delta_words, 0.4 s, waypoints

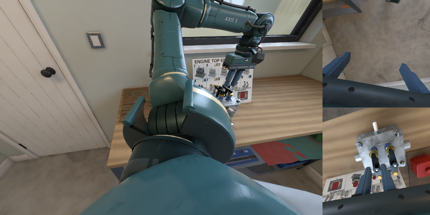R 311 228 441, 0 100 1, -99 0 -13, 21. L -459 230 -36, 0 100 0, -22 0 -98, 110. Base. Head -77 40. Camera 455, 0 64 77, 100 0 0

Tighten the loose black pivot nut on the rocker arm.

R right 0 ccw 6 close 11 L right 0 B500500500 E501500
